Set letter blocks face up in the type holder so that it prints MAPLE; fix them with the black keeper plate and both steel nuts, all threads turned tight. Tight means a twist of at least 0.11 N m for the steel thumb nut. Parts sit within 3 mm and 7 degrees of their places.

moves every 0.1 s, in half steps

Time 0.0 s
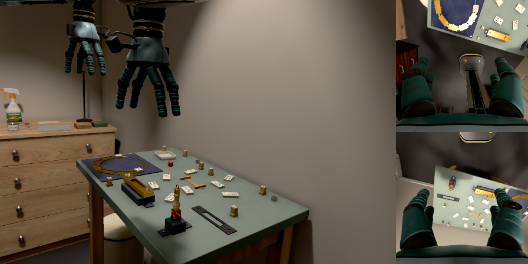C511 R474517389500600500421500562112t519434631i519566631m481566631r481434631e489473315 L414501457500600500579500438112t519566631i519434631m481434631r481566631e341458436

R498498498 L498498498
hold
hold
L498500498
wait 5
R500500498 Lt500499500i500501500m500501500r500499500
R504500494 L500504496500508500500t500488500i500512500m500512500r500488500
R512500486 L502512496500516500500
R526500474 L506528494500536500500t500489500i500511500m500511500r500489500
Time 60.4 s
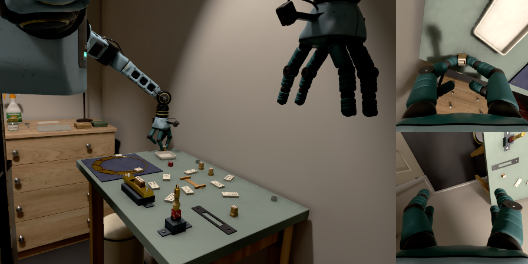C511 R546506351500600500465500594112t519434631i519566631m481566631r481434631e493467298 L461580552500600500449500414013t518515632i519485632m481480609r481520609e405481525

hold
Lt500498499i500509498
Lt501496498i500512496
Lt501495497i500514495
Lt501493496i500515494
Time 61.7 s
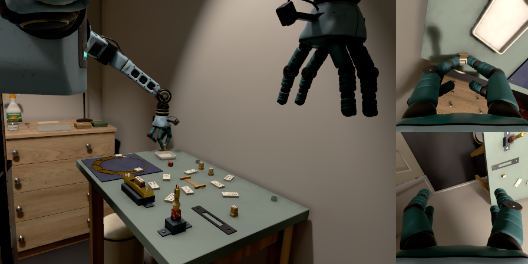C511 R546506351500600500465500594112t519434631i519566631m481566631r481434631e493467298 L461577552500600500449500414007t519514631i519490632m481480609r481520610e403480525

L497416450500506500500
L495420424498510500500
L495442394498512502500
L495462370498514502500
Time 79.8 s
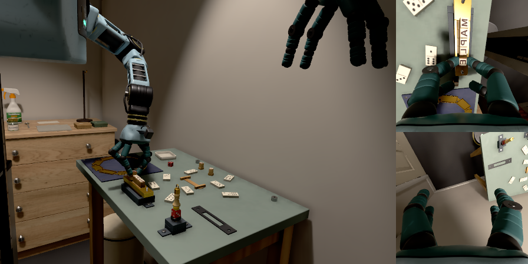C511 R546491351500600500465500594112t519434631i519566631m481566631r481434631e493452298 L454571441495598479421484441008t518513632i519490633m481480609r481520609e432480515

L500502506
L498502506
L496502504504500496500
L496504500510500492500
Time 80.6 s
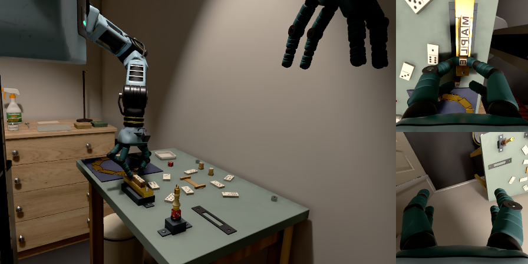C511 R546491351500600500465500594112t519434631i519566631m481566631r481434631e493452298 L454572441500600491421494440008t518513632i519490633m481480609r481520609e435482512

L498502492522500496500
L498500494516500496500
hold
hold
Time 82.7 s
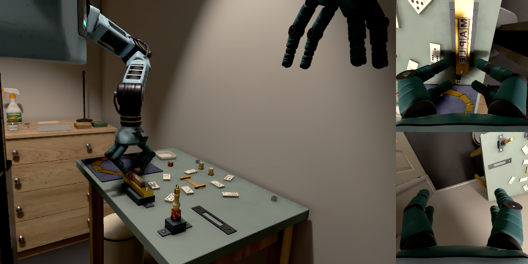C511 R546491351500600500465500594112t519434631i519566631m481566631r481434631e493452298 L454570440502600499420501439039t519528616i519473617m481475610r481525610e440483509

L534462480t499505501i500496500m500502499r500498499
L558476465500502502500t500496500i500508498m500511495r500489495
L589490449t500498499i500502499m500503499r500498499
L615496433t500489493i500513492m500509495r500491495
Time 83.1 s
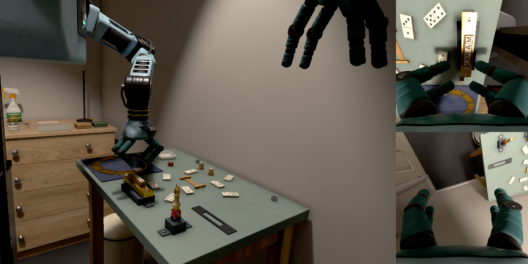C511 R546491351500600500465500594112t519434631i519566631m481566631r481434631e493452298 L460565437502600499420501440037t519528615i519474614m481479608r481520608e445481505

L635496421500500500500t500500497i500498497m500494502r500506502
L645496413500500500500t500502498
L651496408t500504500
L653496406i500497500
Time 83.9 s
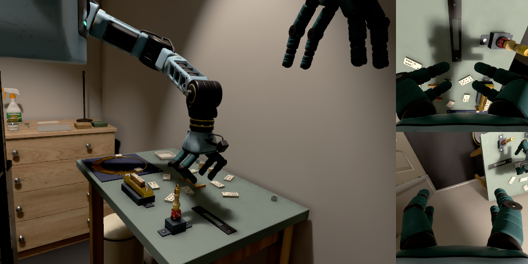C511 R546491350500600500465500594112t519434631i519566631m481566631r481434631e493452298 L505565410499600500420499440035t519526610i519474610m481474610r481526610e465484470

L552540469
L528556484
L512566496
L504568500
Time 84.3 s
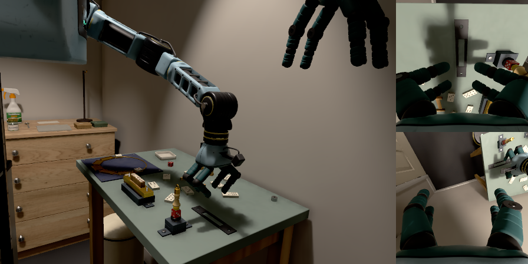C511 R546491350500600500465500594112t519434631i519566631m481566631r481434631e493452298 L512573406499600500420499440035t519526610i519474610m481474610r481526610e465488459

L500556502
L498540502
L496524502
hold
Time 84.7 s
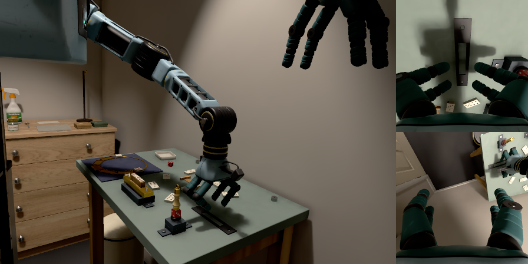C511 R546491350500600500465500594112t519434631i519566631m481566631r481434631e493452298 L512580406500600500420500440035t519526610i519474610m481474610r481526610e463492455

hold
L498502502
hold
hold
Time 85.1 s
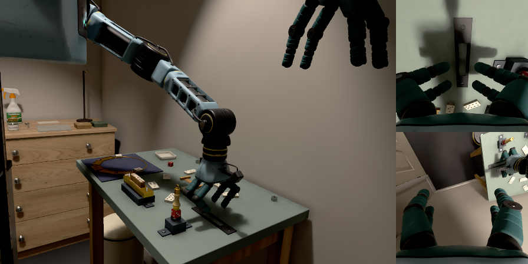C511 R546491350500600500465500594112t519434631i519566631m481566631r481434631e493452298 L512581406500600500420500440035t519526610i519474610m481474610r481526610e463492454

hold
L496500502
L496504502
L496510502
L496516500
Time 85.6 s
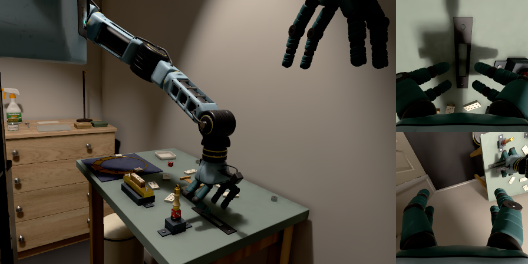C511 R546491350500600500465500594112t519434631i519566631m481566631r481434631e493452298 L512582406500600500420500440035t519526610i519474610m481474610r481526610e462492454

L496522500
L496526500
L496526500500498500500
L496524500
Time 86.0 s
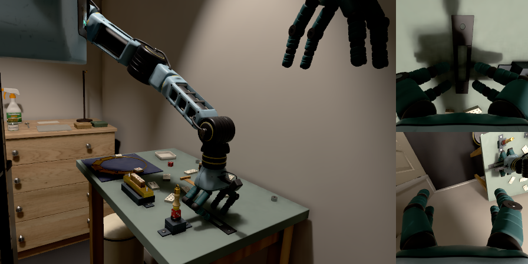C511 R546491350500600500465500594112t519434631i519566631m481566631r481434631e493452298 L512586406500600500420500440035t519526610i519474610m481474610r481526610e461494451

L496518500
L496512500500500500500
L498506502
hold
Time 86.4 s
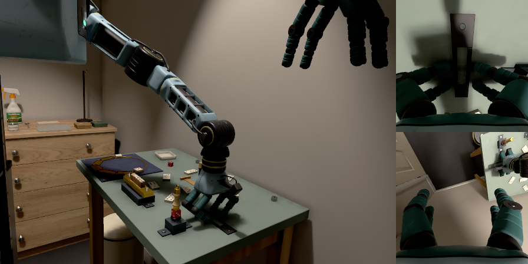C511 R546491350500600500465500594112t519434631i519566631m481566631r481434631e493452298 L512588406500600500420500440035t519526610i519474610m481474610r481526610e460495448

hold
hold
hold
Lt500490499i500510499m500510499r500490499
Lt500498499i500503499m500503499r500497499
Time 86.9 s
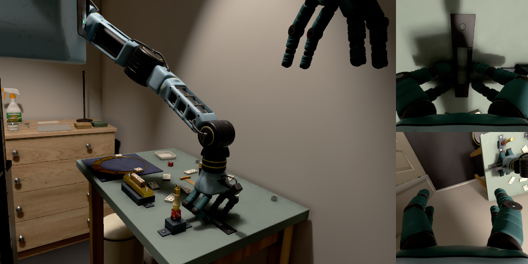C511 R546491350500600500465500594112t519434631i519566631m481566631r481434631e493452298 L512588406500600500420500440027t519521610i519478610m481478610r481522610e460495448

Lt500497498i500505497m500505497r500495497
Lt500497498i500505497m500505497r500495497
hold
Li500504499m500504499r500496499
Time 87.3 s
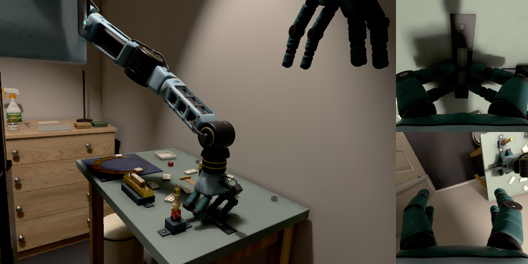C511 R546491350500600500465500594112t519434631i519566631m481566631r481434631e493452298 L512589406500600500420500440019t518518608i519483607m481483607r481517607e460496448

hold
Lt500498500i500502500m500502500r500498500
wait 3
L496494502
L496488502
L496480502
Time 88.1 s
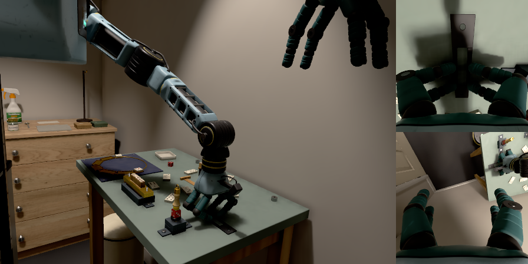C511 R546491350500600500465500594112t519434631i519566631m481566631r481434631e493452298 L512588406500600500420500440017t519517608i519483608m481483608r481517608e460495449

L498476502
L498480502i500502499
hold
hold
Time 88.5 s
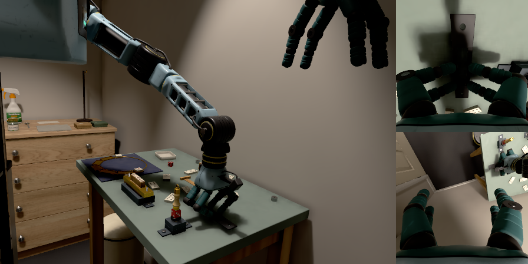C511 R546491351500600500465500594112t519434631i519566631m481566631r481434631e493452298 L512585406500600500420500440017t519517608i519484608m481484608r481517608e461494451

hold
hold
L496488500
L496474500
L496446502
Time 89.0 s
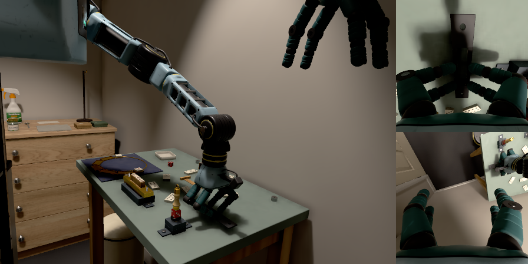C511 R546491350500600500465500594112t519434631i519566631m481566631r481434631e493452298 L512584406500600500420500440017t519517608i519484608m481484608r481517608e462493452

L498420502
L498394502
L498376502
L496370502
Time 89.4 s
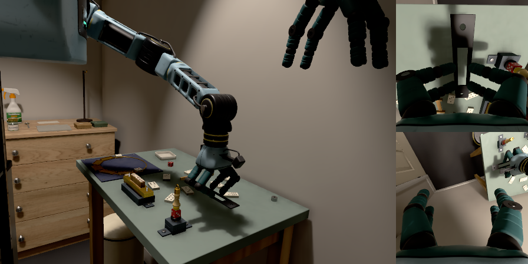C511 R546491351500600500465500594112t519434631i519566631m481566631r481434631e493452298 L512570406501600500420500440017t519517608i519484608m481484608r481517608e465487460

L496374502
L496396502
L496422500
L496452502
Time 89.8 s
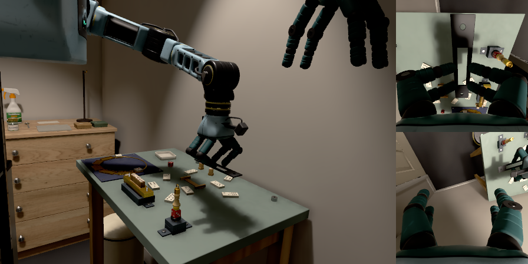C511 R546491350500600500465500594112t519434631i519566631m481566631r481434631e493452298 L512553406501600500420500440017t519517608i519484608m481484608r481517608e468478466

L496474500
hold
hold
hold
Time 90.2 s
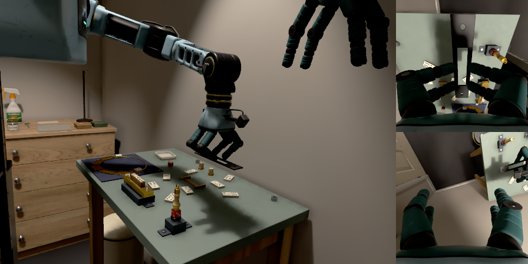C511 R546491350500600500465500594112t519434631i519566631m481566631r481434631e493452298 L512550406500600500420500440017t519517608i519484608m481484608r481517608e468477466

hold
B496499500
B484497501
B469495502
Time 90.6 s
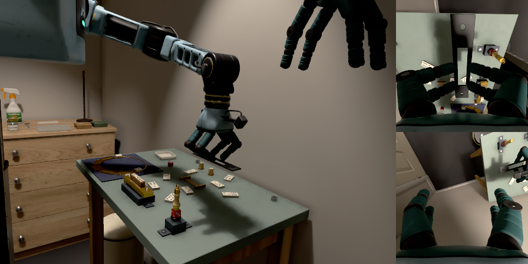C511 R544492350499600500465500594112t519434631i519566631m481566631r481434631e490452297 L510550404499600499420499439017t519517608i519484608m481484608r481517608e466477465

B460493502
B462494501
B474496501
hold
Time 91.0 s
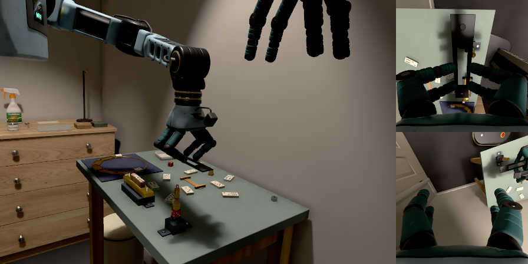C511 R528490341501600501465500594112t519434631i519566631m481566631r481434631e478452290 L494549396501600500421501439017t519517608i519484608m481484608r481517608e453477458

hold
hold
hold
hold
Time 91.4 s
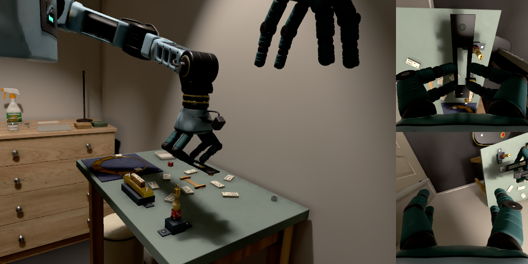C511 R533492344499600500465500594112t519434631i519566631m481566631r481434631e479452290 L499551399499600499421499439017t519517608i519484608m481484608r481517608e453477458

hold
hold
hold
hold
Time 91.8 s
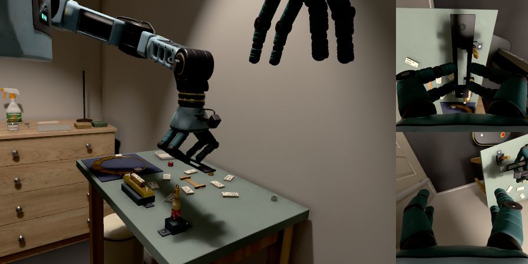C511 R531491343500600500465500594112t519434631i519566631m481566631r481434631e478452290 L497550398500600500421500439017t519517608i519484608m481484608r481517608e453477458

hold
hold
Lt500499499
hold
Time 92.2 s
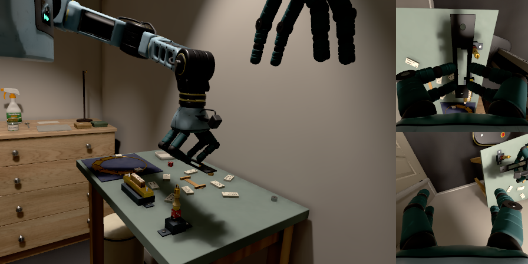C511 R531491343500600500465500594112t519434631i519566631m481566631r481434631e478452290 L497550398500600500421500439017t519517608i519484608m481484608r481517608e453477458

hold
L492488510r500497499
L482478518498500502500
L462464534496500504500
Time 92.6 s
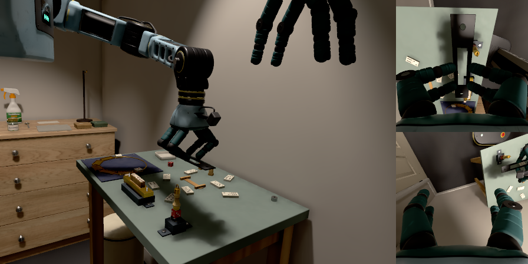C511 R532491343500600500465500594112t519434631i519566631m481566631r481434631e478452290 L496548399500600499421499439017t519517608i519484608m481483608r481517608e452476460

L443464551494500508500
L421486573492502510500
L403518591490502514500
L389554605490502514500
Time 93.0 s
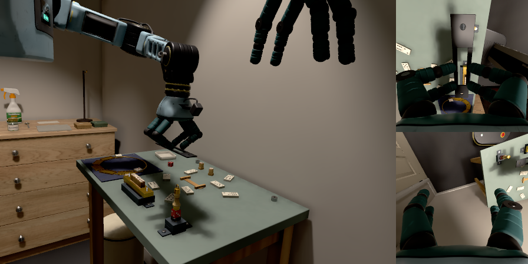C511 R531491343500600500465500594112t519434631i519566631m481566631r481434631e478452290 L485547410495600495420493440017t519517608i519484608m481483608r481517608e449475474

L381582611490500516500
L383598607490500516500
L389604599490502516500
L407594583492502514500
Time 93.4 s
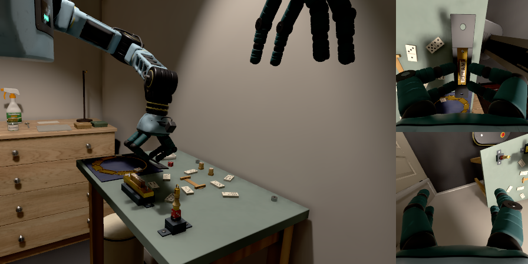C511 R531491343500600500465500594112t519434631i519566631m481566631r481434631e478452290 L470559424489599490421485441017t519517608i519484608m481483608r481517608e436481490

L425582567494502510500r500497498
L448560545496500508500
L468542526
L484524512t500499500
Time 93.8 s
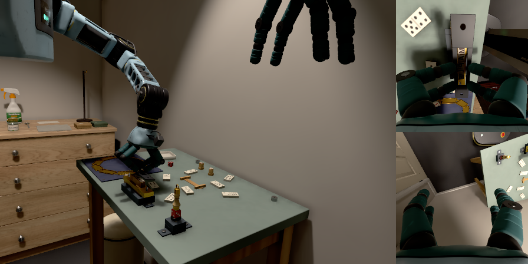C511 R531491343500600500465500594112t519434631i519566631m481566631r481434631e478452290 L460571433484598488422479442017t519517608i519484608m481483608r481516608e429484496

hold
hold
hold
L498500502
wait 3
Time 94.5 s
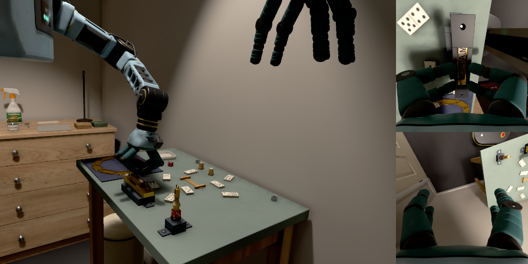C511 R531491343500600500465500594112t519434631i519566631m481566631r481434631e478452290 L459572433483598488422479442017t519517608i519483608m481483608r481516608e428485496

L498504500
L498510500498500500500
L498514500
L498514500
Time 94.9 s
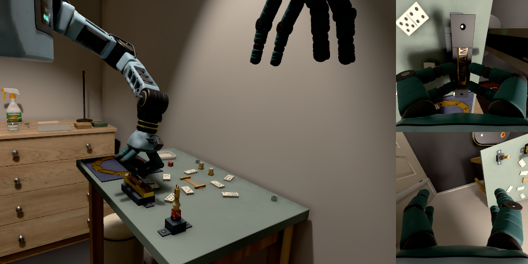C511 R531491343500600500465500594112t519434631i519566631m481566631r481434631e478452290 L460573433483598487422479442017t519517608i519483608m481483608r481516608e428486496

L498510500
L496508500
hold
hold
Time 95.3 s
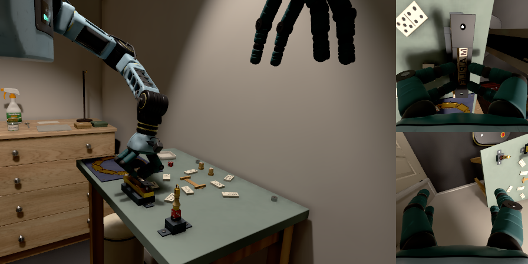C511 R531491343500600500465500594112t519434631i519566631m481566631r481434631e478452290 L459574433483598487422479442017t519517608i519483608m481483608r481516608e428486495

L494500500
L494500498500500498500
L494502498502500496500
L496504500504500492500
